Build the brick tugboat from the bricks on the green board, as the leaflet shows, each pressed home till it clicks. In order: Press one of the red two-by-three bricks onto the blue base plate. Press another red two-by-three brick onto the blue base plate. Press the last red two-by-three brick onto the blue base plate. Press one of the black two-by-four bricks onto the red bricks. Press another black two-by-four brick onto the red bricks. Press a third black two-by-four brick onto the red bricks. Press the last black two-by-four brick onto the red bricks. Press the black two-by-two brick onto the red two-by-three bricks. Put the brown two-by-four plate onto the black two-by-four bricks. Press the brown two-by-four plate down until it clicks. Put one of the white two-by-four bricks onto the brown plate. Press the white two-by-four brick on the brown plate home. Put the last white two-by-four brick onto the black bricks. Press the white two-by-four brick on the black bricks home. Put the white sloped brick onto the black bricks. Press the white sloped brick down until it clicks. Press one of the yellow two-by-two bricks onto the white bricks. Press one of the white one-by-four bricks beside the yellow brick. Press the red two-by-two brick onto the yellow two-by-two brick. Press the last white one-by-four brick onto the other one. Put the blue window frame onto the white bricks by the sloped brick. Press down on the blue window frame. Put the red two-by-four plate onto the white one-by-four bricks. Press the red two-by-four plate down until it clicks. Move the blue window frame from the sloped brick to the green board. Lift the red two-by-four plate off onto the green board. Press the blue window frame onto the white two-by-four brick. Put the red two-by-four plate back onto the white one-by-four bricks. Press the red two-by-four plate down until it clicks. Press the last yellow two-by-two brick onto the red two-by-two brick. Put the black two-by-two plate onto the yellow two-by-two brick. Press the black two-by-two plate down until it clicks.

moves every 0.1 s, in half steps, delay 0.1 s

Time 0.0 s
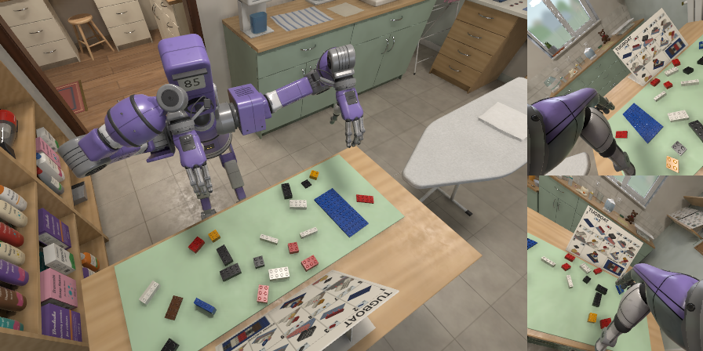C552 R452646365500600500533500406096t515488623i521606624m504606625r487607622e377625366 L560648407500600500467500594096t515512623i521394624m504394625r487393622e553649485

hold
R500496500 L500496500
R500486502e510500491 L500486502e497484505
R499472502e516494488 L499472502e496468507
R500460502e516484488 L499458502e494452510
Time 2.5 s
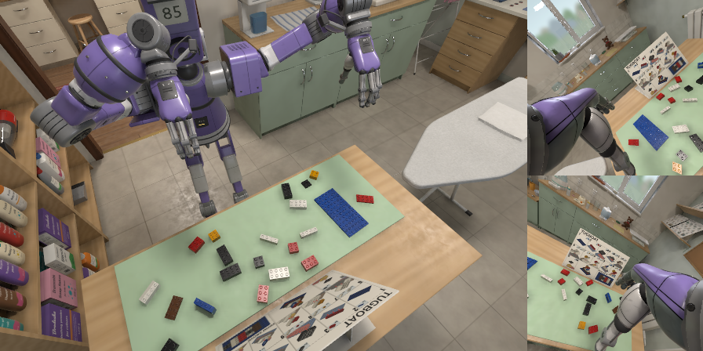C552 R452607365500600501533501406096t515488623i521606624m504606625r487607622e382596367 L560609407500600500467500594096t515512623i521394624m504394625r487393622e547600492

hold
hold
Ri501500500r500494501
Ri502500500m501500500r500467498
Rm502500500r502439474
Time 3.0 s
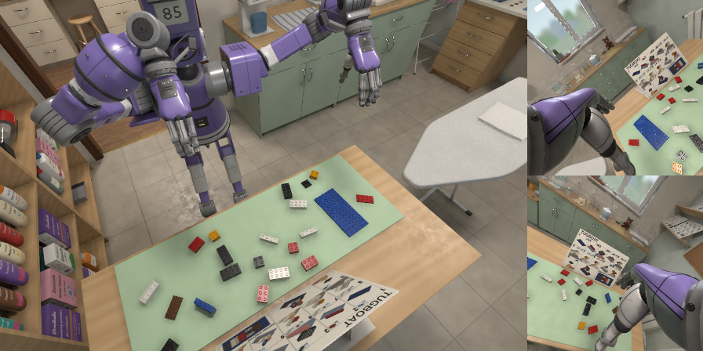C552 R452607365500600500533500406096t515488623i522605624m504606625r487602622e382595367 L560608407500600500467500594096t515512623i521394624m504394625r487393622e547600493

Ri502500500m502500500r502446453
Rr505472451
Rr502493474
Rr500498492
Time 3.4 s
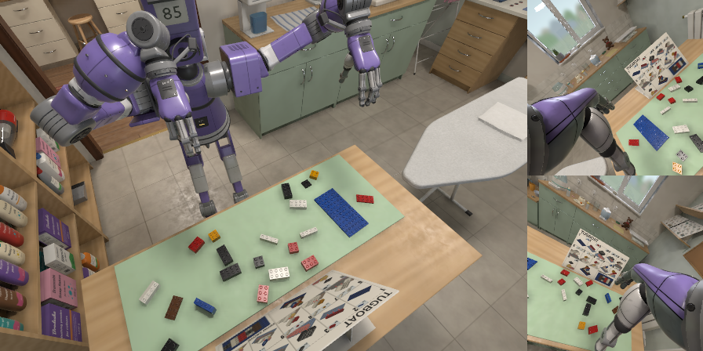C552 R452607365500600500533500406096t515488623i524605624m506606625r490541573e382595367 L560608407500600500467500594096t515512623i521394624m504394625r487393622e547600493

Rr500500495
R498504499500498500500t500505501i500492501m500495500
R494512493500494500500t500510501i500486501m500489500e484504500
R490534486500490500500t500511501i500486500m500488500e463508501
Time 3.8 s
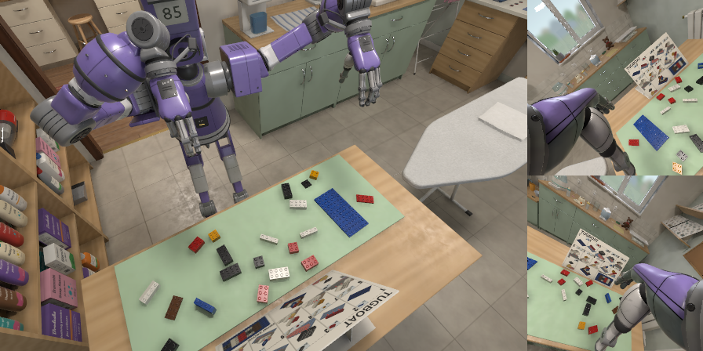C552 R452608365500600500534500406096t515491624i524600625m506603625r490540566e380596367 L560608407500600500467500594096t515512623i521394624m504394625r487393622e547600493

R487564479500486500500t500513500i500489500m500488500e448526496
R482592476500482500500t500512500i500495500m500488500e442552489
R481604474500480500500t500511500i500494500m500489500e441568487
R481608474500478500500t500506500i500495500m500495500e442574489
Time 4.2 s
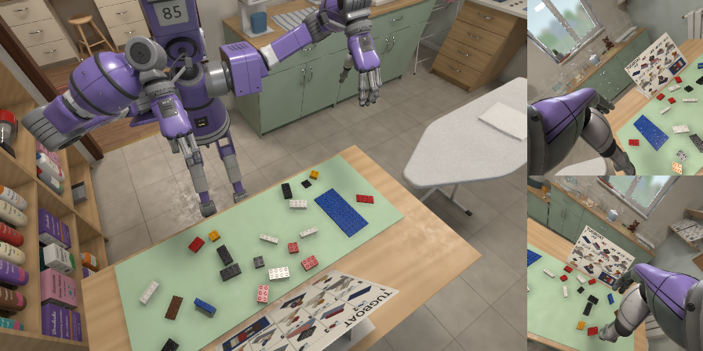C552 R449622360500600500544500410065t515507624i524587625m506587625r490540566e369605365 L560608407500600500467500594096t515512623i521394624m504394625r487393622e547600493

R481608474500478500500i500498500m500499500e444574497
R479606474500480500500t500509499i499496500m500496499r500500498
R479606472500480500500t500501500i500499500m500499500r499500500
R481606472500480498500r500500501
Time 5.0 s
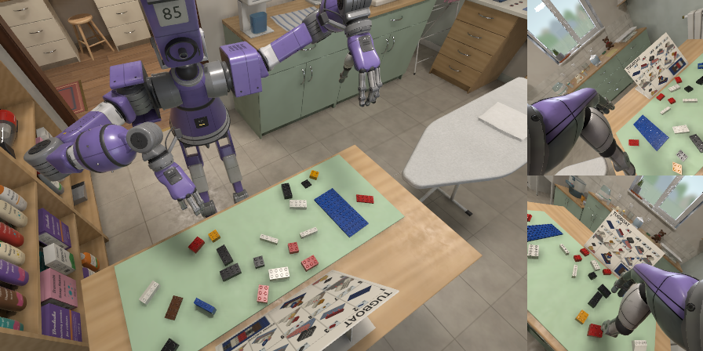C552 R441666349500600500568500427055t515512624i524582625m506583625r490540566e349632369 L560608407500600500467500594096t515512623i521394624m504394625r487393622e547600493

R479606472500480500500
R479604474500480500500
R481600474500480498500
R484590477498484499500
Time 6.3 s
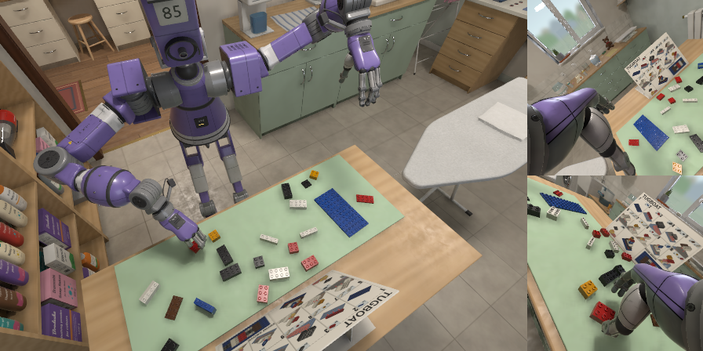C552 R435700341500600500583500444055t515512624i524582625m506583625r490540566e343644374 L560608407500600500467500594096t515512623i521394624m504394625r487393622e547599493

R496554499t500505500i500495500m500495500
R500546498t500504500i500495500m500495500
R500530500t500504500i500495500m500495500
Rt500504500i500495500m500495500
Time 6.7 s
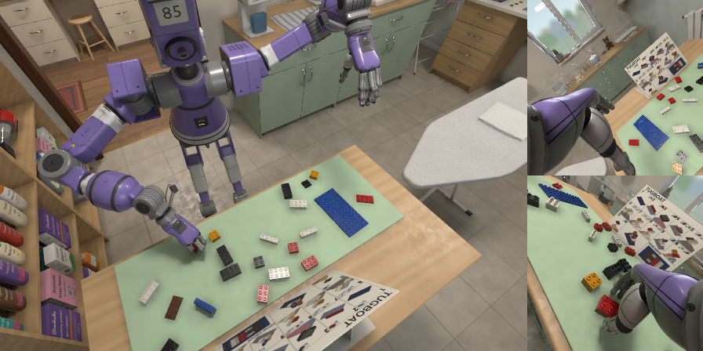C552 R434710340500600500582500443042t515518624i524575625m506575625r490540566e344648375 L560608407500600500467500594096t515512623i521394624m504394625r487393622e547599493

R500500500t500504500i500495500m500495500
Rt500504500i500495500m500495500
Rt500504500i500495500m500495500
Rt500504500i500495500m500495500
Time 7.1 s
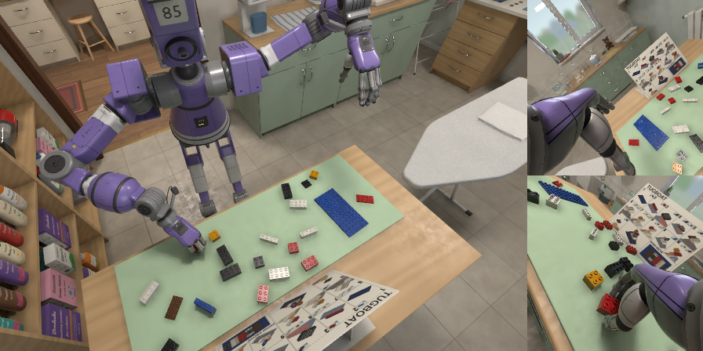C552 R434710340500600500582500443031t515523624i524568625m506569625r490540566e344648375 L560608407500600500467500594096t515512623i521394624m504394625r487393622e547599493

Rt499500500i500495500m500495500
Rt500506499i499497499m500497499
Rt501519495i499493498m500493497r500500497
Rt503530490i498489496m500489495
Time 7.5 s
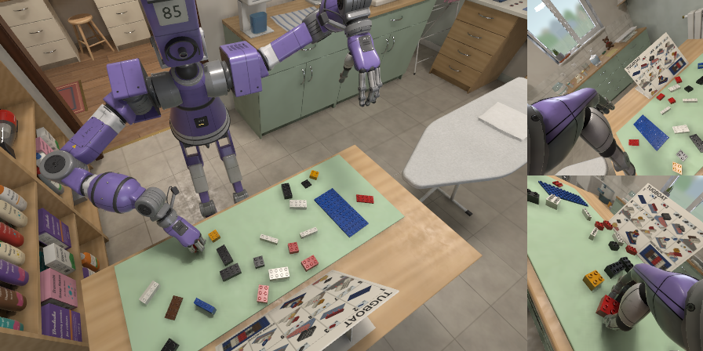C552 R434710340500600500582500443028t515522625i524565625m506566626r490540566e344648375 L560608407500600500467500594096t515512623i521394624m504394625r487393622e547599493

Rt503530489i498487495m500488494r500500497
Rt503530490i498485495m499485494r500500497
Ri498484495
Rr500500497
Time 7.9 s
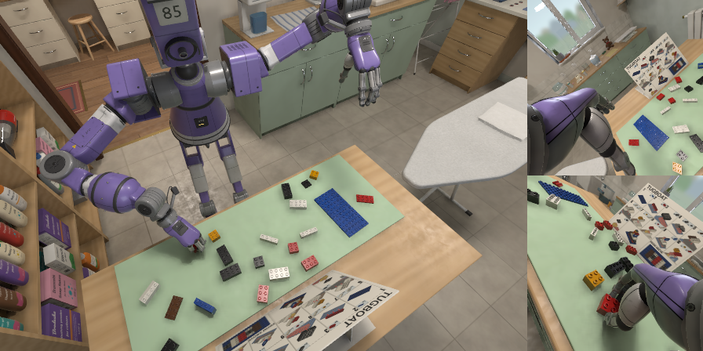C552 R434710340500600500582500443026t515525624i523566625m506566625r490540562e344648375 L560608407500600500467500594096t515512623i521394624m504394625r487393622e547599493

R500496500r500500497
R500476500
R500454500r500501497
R500436500
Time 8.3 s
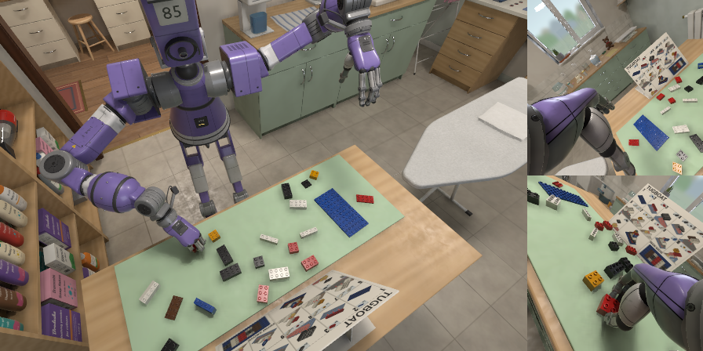C552 R434707340500600500582500443025t515525624i523566625m506566625r490540558e343646375 L560608407500600500467500594096t515512623i521394624m504394625r487393622e547599493

R500434500
R500454500m500486494r500501499
R500482500
hold
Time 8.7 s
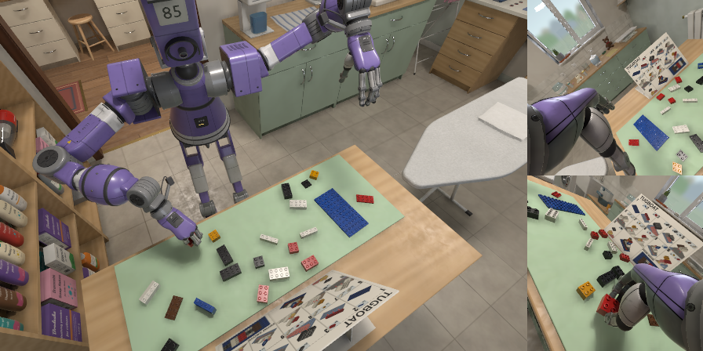C552 R434697341500600500582500443025t515525624i523566625m506566625r490542556e342643375 L560608407500600500467500594096t515512623i521394624m504394625r487393622e547599493

hold
B500500501
B503501508
B508504522
B514507539
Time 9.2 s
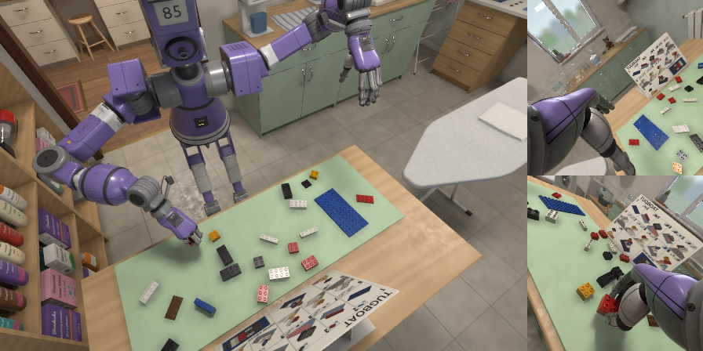C552 R436697340500600500583500444025t515525624i523566625m506566625r490542556e346643372 L561608409500600500466500594096t515512623i521394624m504394625r487393622e547599495

B519510554
B522512565
B524513571
B525514576
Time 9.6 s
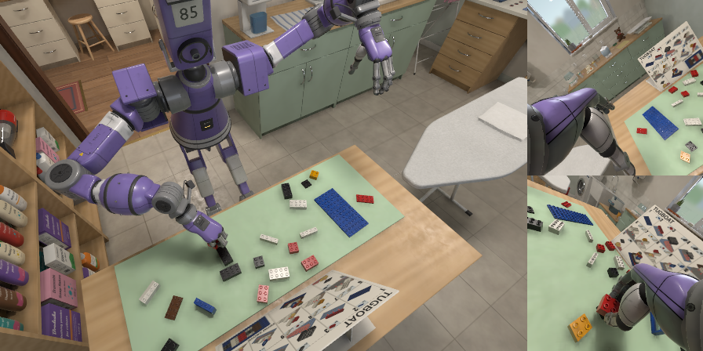C552 R463697337500600500591500458025t515525624i523566625m506566625r490542556e370643353 L575608424500600500452500587096t515512623i521394624m504394625r487393622e548600508

B525514574
B523512567
B519510557
B515508544
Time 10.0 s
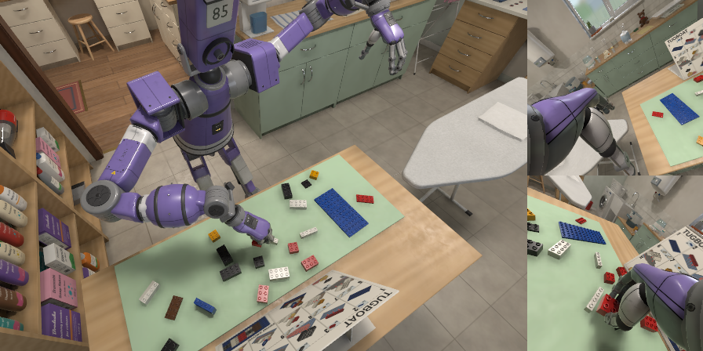C552 R497697340500600500597500477025t515525624i523566625m506566625r490542556e402643337 L590608447500600500435500576096t515512623i521394624m504394625r487393622e546600524

B509505527
hold
R498500500500500498500
hold
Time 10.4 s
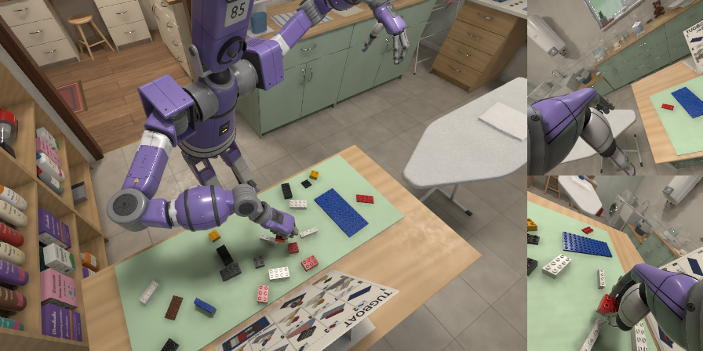C552 R509697342500600500599500484025t515525624i523566625m506566625r490542556e410643334 L594608456500600500430500571096t515512623i521394624m504394625r487393622e545600528

hold
hold
R502496500
R502478501
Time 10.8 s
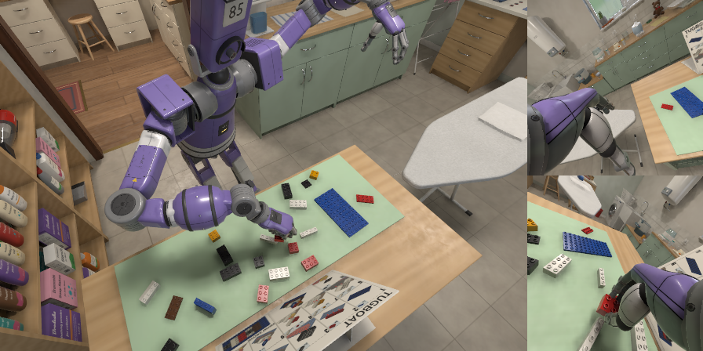C552 R508697342500600500599500484025t515525624i523566625m506566625r490542556e410643334 L593608456500600500430500571096t515512623i521394624m504394625r487393622e545599528

R509460504500496500500
R543470515500486500500
R575494523500476500500
R598512532500470500500
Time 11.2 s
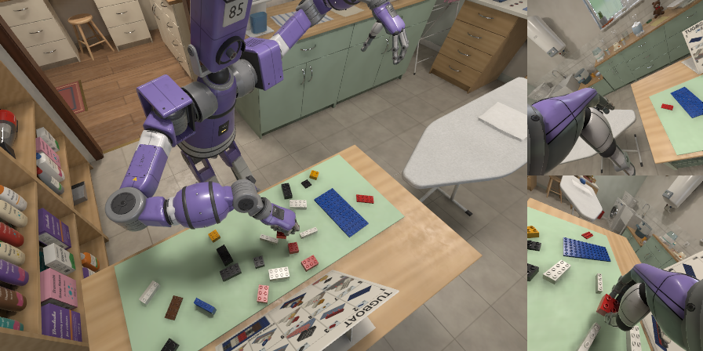C552 R513691344500600500599500490025t515525624i523566625m506566625r490542556e418643333 L593608456500600500430500571096t515512623i521394624m504394625r487393622e545599528

R605518535500468500500
R605520537500466500500e611510510
R603518535500466500500
R602518533500468498500
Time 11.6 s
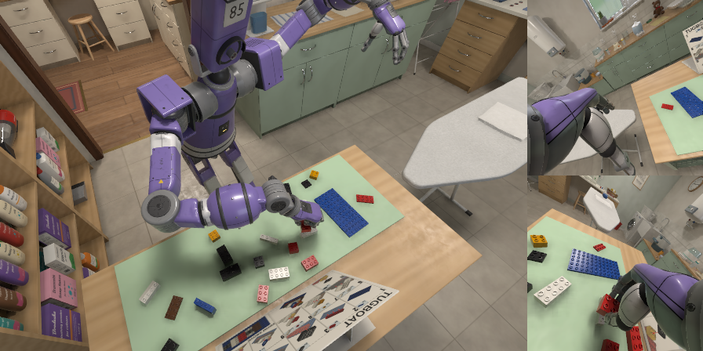C552 R534695351500600500599500513025t515525624i523566625m506566625r490542556e440645335 L593608456500600500430500571096t515512623i521394624m504394625r487393622e545599528

R601520534500468498500
R602520533500468500500
R601520534500468500500
R598520532500470498500
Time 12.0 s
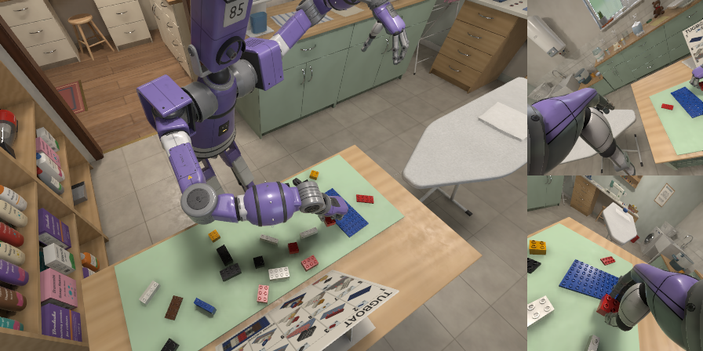C552 R555699358499600501593501536025t515525624i523566625m506566625r490542556e463648345 L593608456500600500430500571096t515512623i521394624m504394625r487393622e545599528

R589520528498472499500
R562526520498480499500
R536530514500488498500
R513524503
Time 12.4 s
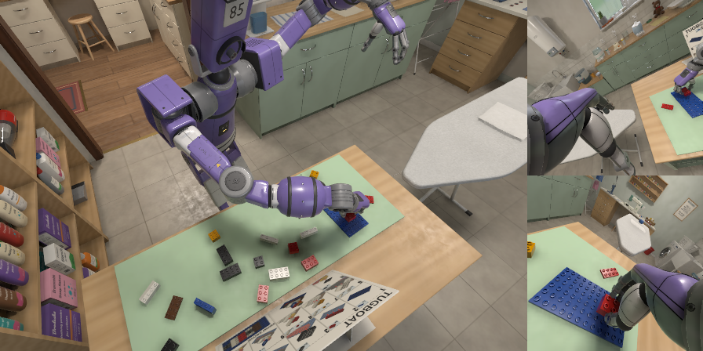C552 R571704363499600500586500552025t515525624i523566625m506566625r490542556e480649360 L593608456500600500430500571096t515512623i521394624m504394625r487393622e545599528

hold
hold
R500500498498500500500
hold
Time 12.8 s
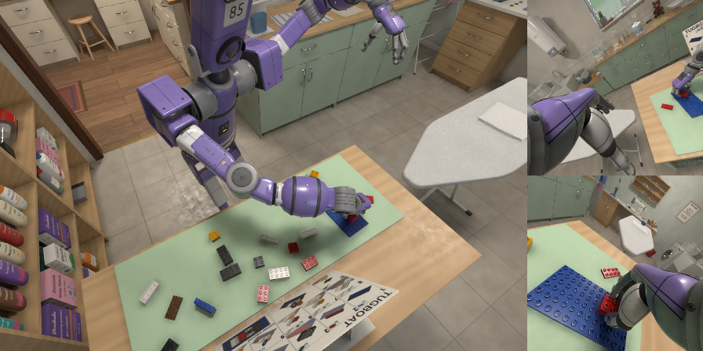C552 R572706364500600500585500552025t515525624i523566625m506566625r490542556e481650361 L593608456500600500430500571096t515512623i521394624m504394625r487393622e545599528

hold
hold
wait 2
R502506500
R501512498
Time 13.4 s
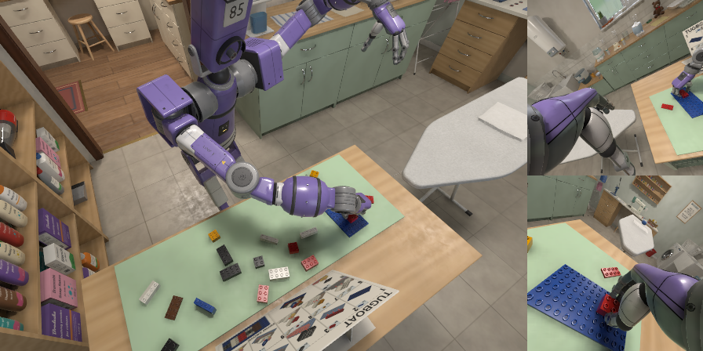C552 R572706363500600500585500552025t515525624i523566625m506566625r490542556e481650361 L593608456500600500430500571096t515512623i521394624m504394625r487393622e545599528

R502512500
R502508500
R502506500
R500504498
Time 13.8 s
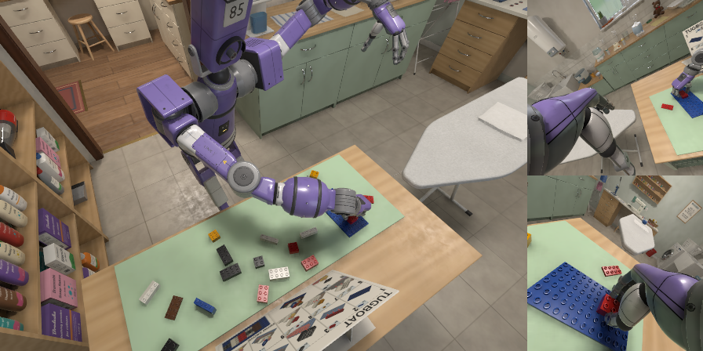C552 R572708363500600500585500553025t515525624i523566625m506566625r490542556e482651362 L593608456500600500430500571096t515512623i521394624m504394625r487393622e545599528

R495502497
R493502496
R493502497
hold
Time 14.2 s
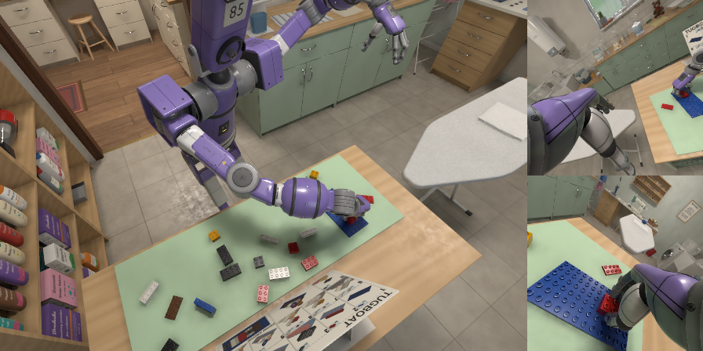C552 R571708363500600500585500552025t515525624i523566625m506566625r490542556e481651361 L593608456500600500430500571096t515512623i521394624m504394625r487393622e545599528

R503502503
R505502505
R505502503
R502504500
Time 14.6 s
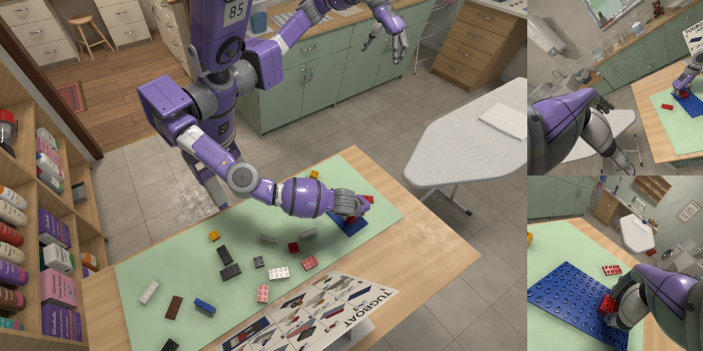C552 R572708363500600500585500552025t515525624i523565625m506566625r490542556e481651362 L593608456500600500430500571096t515512623i521394624m504394625r487393622e545599528

R500510498
R500518498
R500526500i499486496r500501500
R500532500
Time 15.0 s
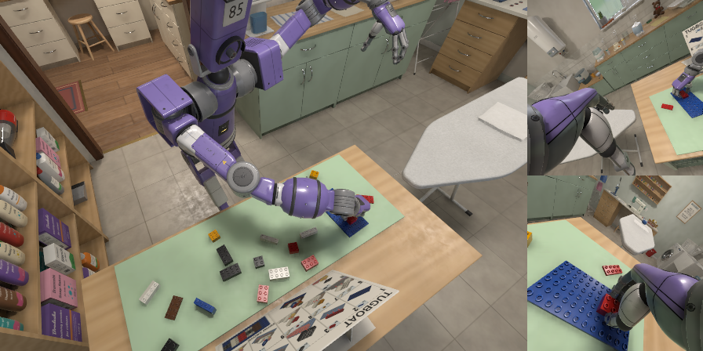C552 R572709363500600500585500552025t515525624i524565625m506566625r490542556e482651362 L593608456500600500430500571096t515512623i521394624m504394625r487393622e545599528

R500530498
R498526499i497486495
R498516499
R498506499
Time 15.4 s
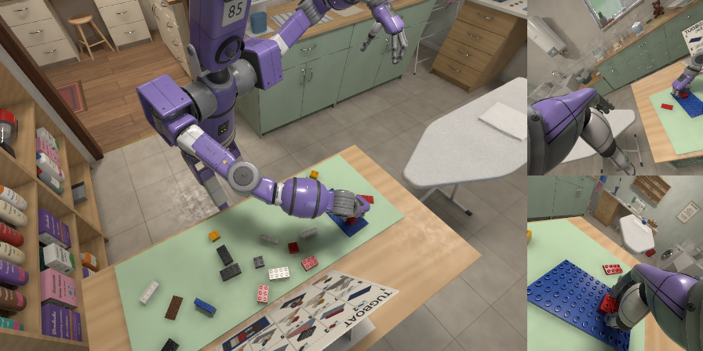C552 R572709363500600500585500552025t515525624i523565625m506565624r490543556e482652363 L593608456500600500430500571096t515512623i521394624m504394625r487393622e545600528

R498504499
hold
hold
hold
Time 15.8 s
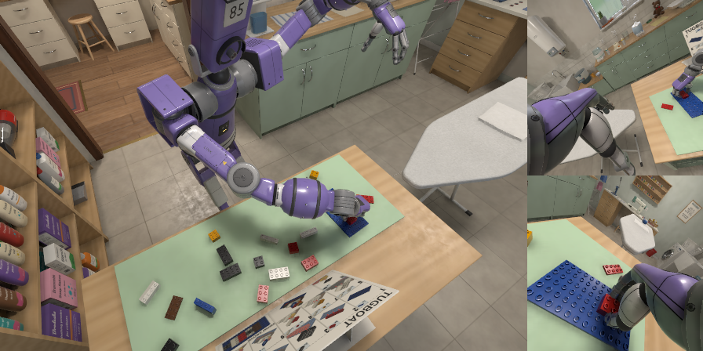C552 R572709363500600500585500553026t515525624i523565625m506566625r490543556e482652362 L593608456500600500430500571096t515512623i521394624m504394625r487393622e545600528

hold
R500504498t502523493i499489497m499489496
R500502498t501508498i500496499m500496499
Rt500499500i500501500m500501500
R500500498t500499500
Rt500499500i499502500m500502500
R500494500t500498500i500502500m500502500
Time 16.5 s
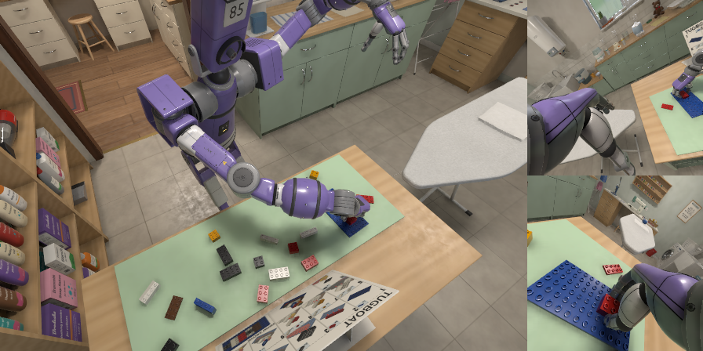C552 R572709363500600500585500552030t515522624i523567625m506568625r490543556e481651362 L593608456500600500430500571096t515512623i521394624m504394625r487393622e545599528

R500476500t500495500i500506500m500506500r500499502e495484489
R495458495t500490500i500511500m500511500r500499505e488476476
R472456476500506500500t500490500i500512500m500512500r500497506e459482450
R444468456502514500500r500498506e430494432
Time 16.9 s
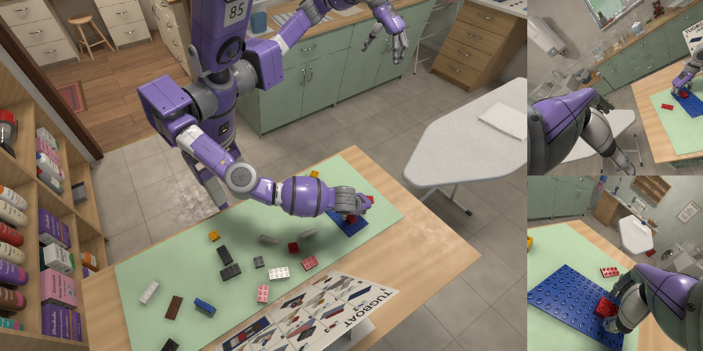C552 R570703361500600500586500551049t515514624i523578625m506578625r490541560e478648357 L593608456500600500430500571096t515512623i521394624m504394625r487393622e545600528

R424482440502518500500r500499505e410500425
R417494436502520500500i500502500e406502434
R414504434500520502500r500500502e406504442
R418500433500520500500t500501500e409500454
